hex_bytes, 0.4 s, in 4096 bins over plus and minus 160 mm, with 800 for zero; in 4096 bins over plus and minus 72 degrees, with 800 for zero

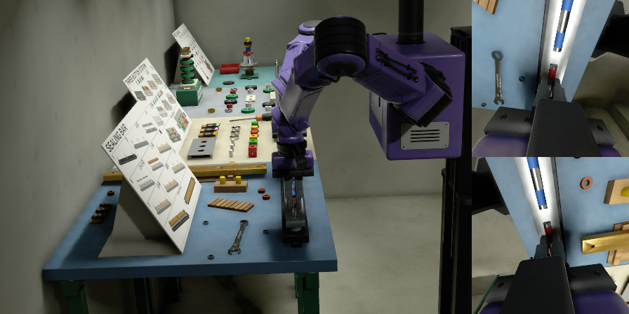R 117 593 1749, 0 100 0, -100 0 5, 11. L 100 593 1434, 0 100 0, 100 0 -5, 11. Base. Camera 655, -2 31 95, 100 6 0

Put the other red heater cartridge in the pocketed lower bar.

7FF802808800800800B8E7FF7FE806800800800B8F800800800
